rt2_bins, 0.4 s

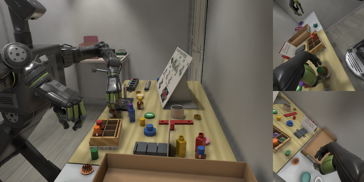R 380 -267 1024, 0 0 -100, 97 25 0, 12, tips 15 33 125, 23 60 125, 6 60 126, -10 40 66, -21 39 60. L 312 188 889, 1 1 -100, -30 95 0, 32, tips 15 -23 124, 24 -70 126, 6 -71 125, -10 -40 66, -22 -39 60. Base. Camera 711 -730 1306, -26 91 -33, 96 27 -3

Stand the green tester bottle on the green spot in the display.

0 128 128 128 128 128 128 223 128 128 128 128 128 128 128 128 128 128 128 128 128 128 128 128 128 124 128 128 128 177 128 129 129 128 130 128 128 129 128 128 128 128 128 128 128 128 128 128
